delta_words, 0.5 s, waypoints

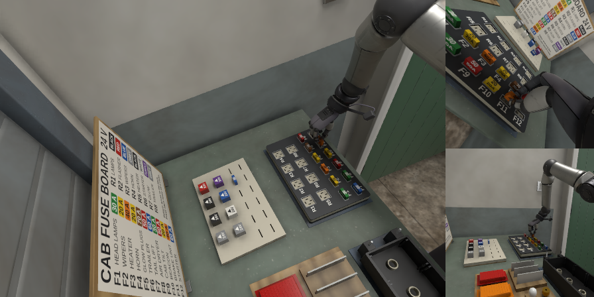R 197 672 540, 0 100 -1, -95 0 -30, 0, tips 13 30 105, 14 47 106, 6 38 54, -8 36 48. Base. Camera 737, -15 77 63, 98 19 0

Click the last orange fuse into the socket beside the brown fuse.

R down 9 tipaway 0 close 1t501509497i501492497m500500500r500500500 B500500500
